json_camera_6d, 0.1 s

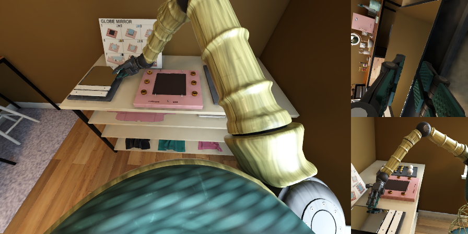R -381 -289 824, -91 21 36, 42 57 70, 26. Base. Head -19 52. Camera 521, 0 -61 -79
{"arm": {"position": [-0.381, -0.289, 0.824], "rotation": [0.060, -0.791, 0.609, 0.416, 0.574, 0.705], "gripper": 0.026}, "base": [0.000, 0.000, 0.000], "head": [-0.333, 0.913]}

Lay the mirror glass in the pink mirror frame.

{"arm": {"position": [-0.395, -0.286, 0.831], "rotation": [0.062, -0.792, 0.608, 0.415, 0.574, 0.706], "gripper": 0.026}, "base": [0.000, 0.000, 0.000], "head": [-0.332, 0.913]}
